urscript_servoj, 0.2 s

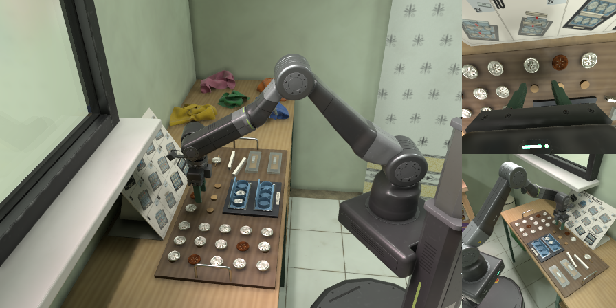R joints -63 56 62 0 62 8, 405 527 76, 0 0 -100, 82 -58 0, 52. Torso joints 434. Base. Camera -664 884 938, 77 -35 -53, -44 -90 -5
servoj([-1.0941, 0.9837, 1.0749, -0.0005, 1.0815, 0.1362])
rq_move(135)
set_torso([0.434])
set_base([0.000, 0.000, 0.0000])

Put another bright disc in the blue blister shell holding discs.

servoj([-1.1065, 1.0559, 0.9651, 0.0010, 1.1133, 0.1471])
set_base([0.000, 0.000, -0.0002])
